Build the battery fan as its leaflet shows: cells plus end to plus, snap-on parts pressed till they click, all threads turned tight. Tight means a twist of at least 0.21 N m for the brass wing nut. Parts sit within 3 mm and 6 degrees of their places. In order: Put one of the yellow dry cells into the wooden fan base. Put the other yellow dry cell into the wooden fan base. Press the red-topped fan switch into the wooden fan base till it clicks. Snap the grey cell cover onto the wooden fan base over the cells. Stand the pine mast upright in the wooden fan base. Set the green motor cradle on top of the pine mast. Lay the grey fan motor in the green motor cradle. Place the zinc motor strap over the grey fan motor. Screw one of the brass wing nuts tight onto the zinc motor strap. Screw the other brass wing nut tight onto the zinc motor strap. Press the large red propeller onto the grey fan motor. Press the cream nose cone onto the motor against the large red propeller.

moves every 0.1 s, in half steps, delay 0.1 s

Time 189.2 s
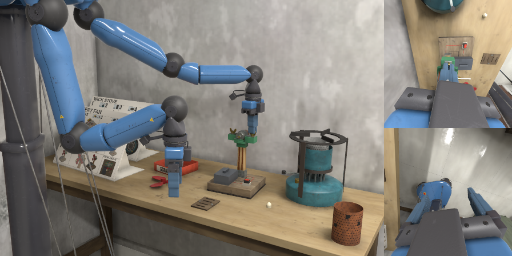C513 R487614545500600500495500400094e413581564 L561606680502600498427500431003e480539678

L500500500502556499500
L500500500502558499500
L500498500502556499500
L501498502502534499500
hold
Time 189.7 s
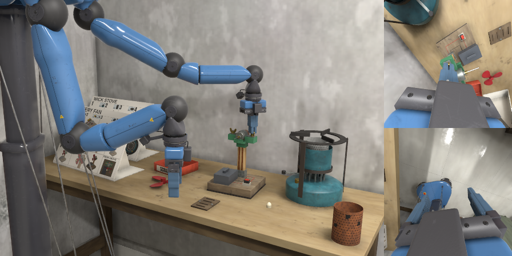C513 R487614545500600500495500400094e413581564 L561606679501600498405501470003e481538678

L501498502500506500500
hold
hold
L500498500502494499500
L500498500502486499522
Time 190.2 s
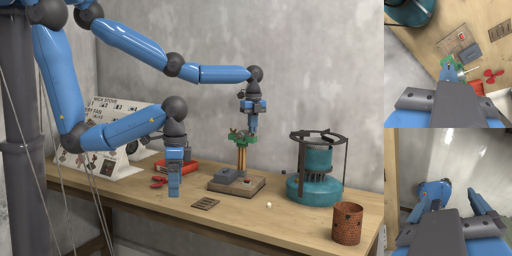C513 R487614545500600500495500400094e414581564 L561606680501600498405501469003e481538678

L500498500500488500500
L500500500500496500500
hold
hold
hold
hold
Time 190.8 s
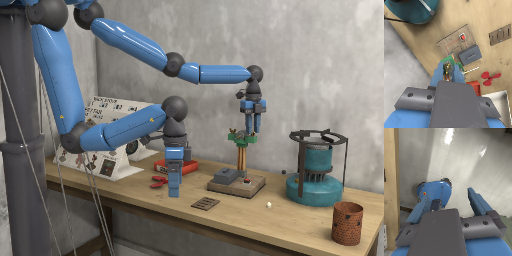C513 R487614545500600500495500400094e413581564 L561607680502600498407501464025e481538678

hold
hold
L498498501
hold
L498498499
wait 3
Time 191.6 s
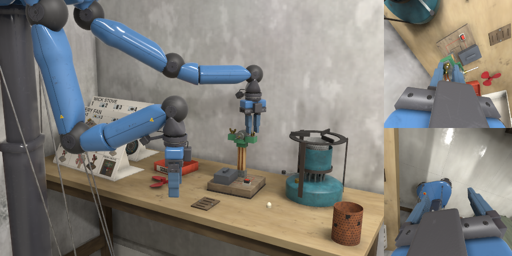C513 R487614545500600500495500400094e413581564 L561606680502600498407501464025e480539678

L498472501
L499446502499500496528
L499452504499500484500
L496468507498500471500
L494474508496500466500
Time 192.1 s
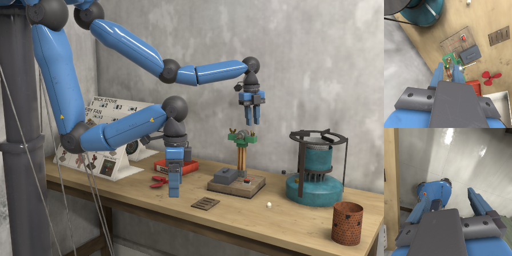C513 R487614545500600500495500400094e414581564 L561597680514599497407512464039e473549679

L483470512495500464500
L465466515497500463500
L455462518497498463500
L441466520495498464500
L415482522496498468500
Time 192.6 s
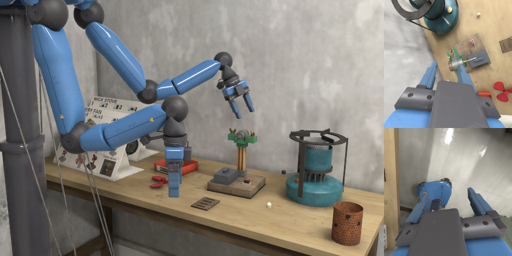C513 R487614545500600500495500400094e414581564 L551587685547588494417542462053e451569681

L398512522496498480500
L400556516496498499500
L412590506494498514500
L426608497495498525500
L431616494494498529500
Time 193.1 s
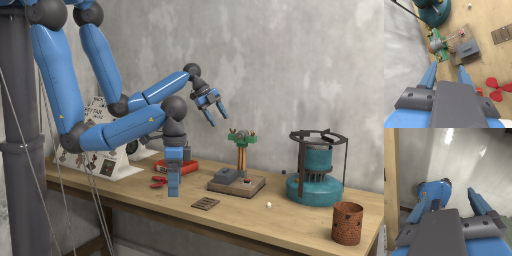C513 R487614545500600500495500400094e413581564 L523607687543590491417536458053e425580680

L431616492494498529500
L427610493495498531500
L422606492493500531500
L424600492492500530500
L431588492495498526500
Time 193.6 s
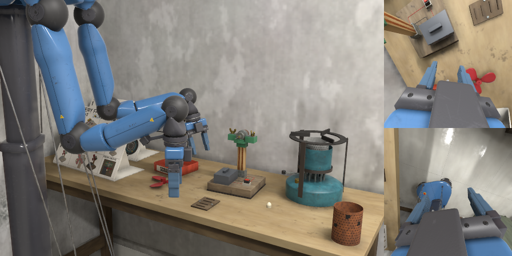C513 R487614545500600500495500400094e414581564 L505635685519597486411511456053e415582679

L448566495496498520500
L467540495498500513500
L482520497498500509500
hold
L498500501
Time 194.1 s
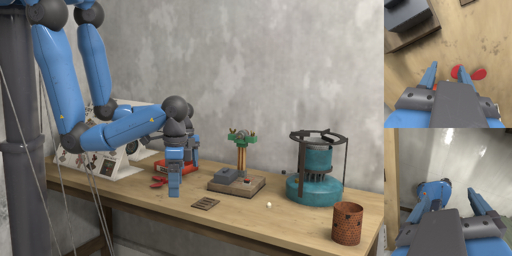C513 R487614545500600500495500400094e413581564 L496645684507598484411499455053e414582679

hold
hold
B501499503
B507494514
B515486530
B523479545
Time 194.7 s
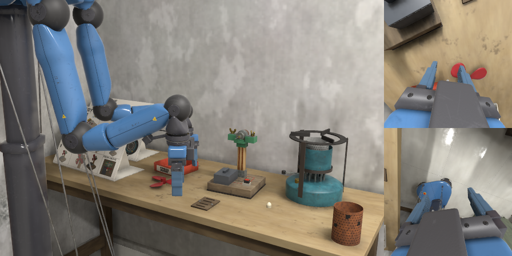C513 R492614547501600500500500400094e419581563 L496645687508598484413499451053e414582677

B528475554
B530473556
B527475553
B522481544
B514488528
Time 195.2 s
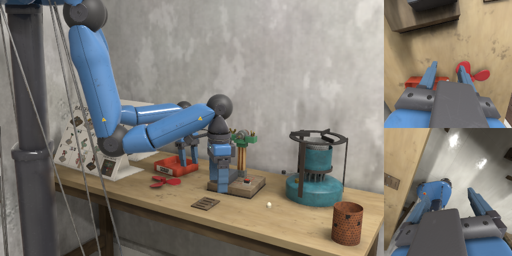C513 R522615557500600500519500402094e445581558 L497645695510599486424499435053e418582669

L492498506500500498500 B506494513
B504493513
B510484528
B517473544
B522466554
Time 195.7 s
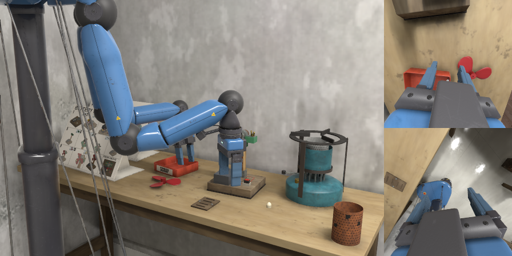C513 R531613565501600500529499404094e457581557 L493645699513598487431500427053e418582665

B523464557
B522467553
B517475542
B510485527
B503494513
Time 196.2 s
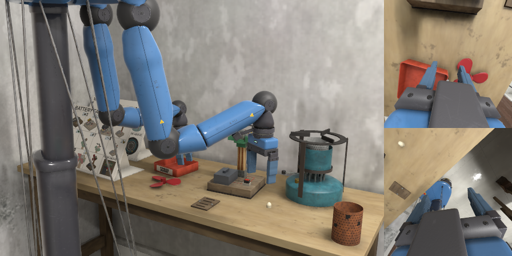C513 R554615574500600500545500411094e479581555 L492645700514599490445499417053e422582654

B502491516
B506479531
B511468547
B514462556
L513500494 B514460557
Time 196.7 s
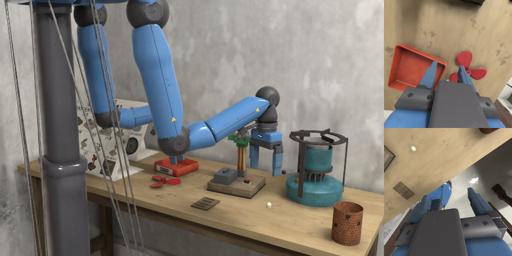C513 R562614585501600500557500418094e493581555 L484645701516598492457500410053e423582645

B512464551
B509474540
B505487523
B501494512
B500488519
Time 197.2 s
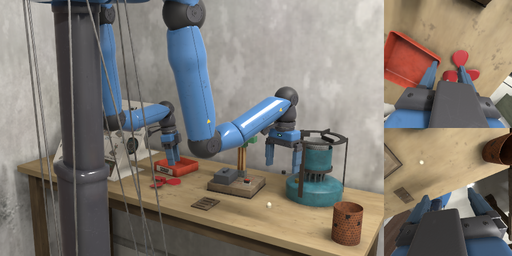C513 R572614594500600500567500426094e507581555 L480645699517598494469499405053e426582636

B501476535
B502465549
B502459556
B502458557
B502463550
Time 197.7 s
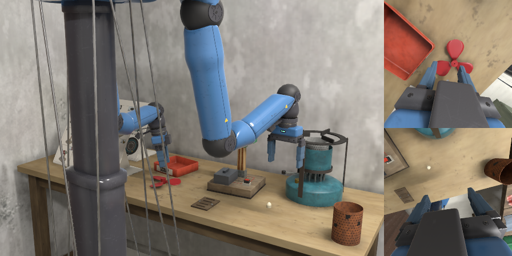C513 R581615604500600500580500440094e523581555 L470645691517598497487500401053e428582620

B502474538
B501487521
hold
hold
hold
